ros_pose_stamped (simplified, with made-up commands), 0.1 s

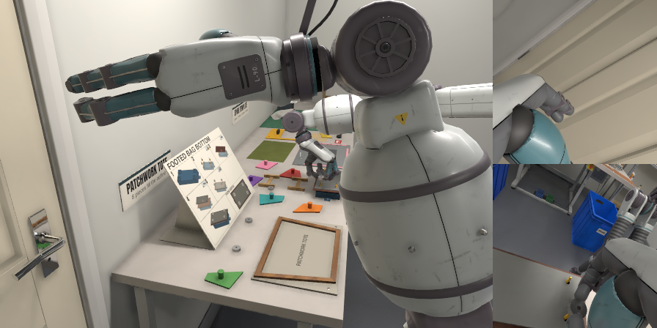R 686 -566 70, 0 -1 -100, -95 31 0, 9, tips 24 37 133, 26 77 135, 9 55 81. L 839 366 587, 89 -45 -9, -43 -88 19, 119, tips 21 14 152, 30 -130 154, 6 -130 154. Base. Camera 608 736 636, 26 -89 -36, -96 -28 -1
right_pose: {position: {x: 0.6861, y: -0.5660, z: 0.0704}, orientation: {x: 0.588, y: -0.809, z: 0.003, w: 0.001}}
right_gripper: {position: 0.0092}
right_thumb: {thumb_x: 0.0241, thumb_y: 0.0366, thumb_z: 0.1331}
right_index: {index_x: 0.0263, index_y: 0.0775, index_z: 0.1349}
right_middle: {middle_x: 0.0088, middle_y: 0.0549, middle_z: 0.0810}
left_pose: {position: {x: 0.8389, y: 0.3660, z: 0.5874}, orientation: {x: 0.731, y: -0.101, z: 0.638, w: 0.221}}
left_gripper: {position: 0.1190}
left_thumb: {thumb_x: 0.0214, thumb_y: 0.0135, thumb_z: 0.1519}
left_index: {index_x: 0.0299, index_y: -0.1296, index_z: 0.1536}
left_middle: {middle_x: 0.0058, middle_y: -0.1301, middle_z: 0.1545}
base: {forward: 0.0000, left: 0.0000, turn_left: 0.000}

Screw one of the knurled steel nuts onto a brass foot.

right_pose: {position: {x: 0.6853, y: -0.5667, z: 0.0604}, orientation: {x: 0.588, y: -0.809, z: 0.004, w: 0.001}}
right_gripper: {position: 0.0000}
right_thumb: {thumb_x: 0.0241, thumb_y: 0.0390, thumb_z: 0.1323}
right_index: {index_x: 0.0264, index_y: 0.0745, index_z: 0.1338}
right_middle: {middle_x: 0.0088, middle_y: 0.0550, middle_z: 0.0810}
left_pose: {position: {x: 0.8390, y: 0.3659, z: 0.5877}, orientation: {x: 0.731, y: -0.101, z: 0.638, w: 0.221}}
left_thumb: {thumb_x: 0.0213, thumb_y: 0.0135, thumb_z: 0.1519}
left_index: {index_x: 0.0299, index_y: -0.1295, index_z: 0.1536}
left_middle: {middle_x: 0.0058, middle_y: -0.1300, middle_z: 0.1545}
base: {forward: -0.0001, left: -0.0001, turn_left: 0.000}
